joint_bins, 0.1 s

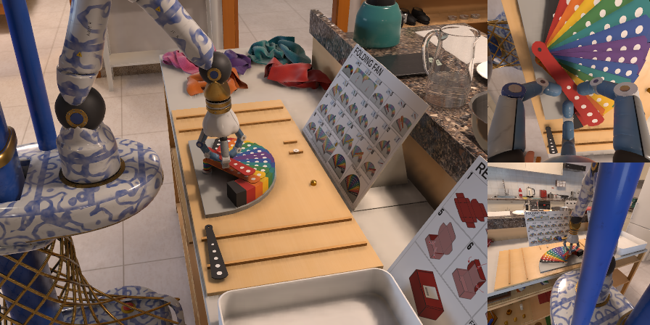R joints 6 10 -4 134 5 34 18, 384 -41 879, 5 3 -100, 85 -52 3, 26, tips 0 -21 132, 20 11 133, -17 9 132. Torso joints 482. Base. Camera 216 -1170 1573, 16 84 -52, 98 -20 -2

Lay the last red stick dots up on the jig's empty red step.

131 129 127 128 129 129 124 20 128 128 128 128 128 128 128 128 128 128 128 128 128
